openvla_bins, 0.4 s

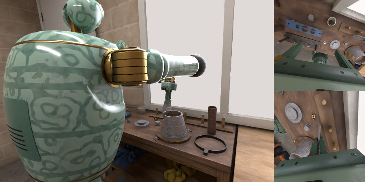R 196 67 870, -6 100 3, 67 2 74, 5. L -90 -87 960, 7 98 19, 83 5 -55, 110. Base. Camera 371, -7 -98 -19

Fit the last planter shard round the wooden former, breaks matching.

88 133 82 133 197 141 0 128 128 128 128 128 128 255 128 128 128
